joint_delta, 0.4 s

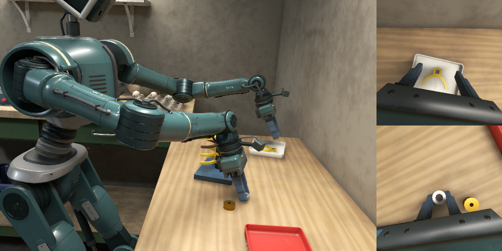R joints 79 22 -94 85 -120 75 76, 560 -78 16, 35 -4 -94, -13 -99 -1, 31. L joints 63 35 -41 58 -128 78 1, 673 354 79, 42 -6 -90, -13 -99 0, 80. Torso joints 391. Base. Camera 539 -948 441, -16 95 -27, 98 17 4

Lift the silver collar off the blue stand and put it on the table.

R500500500501500500500516 B500500500
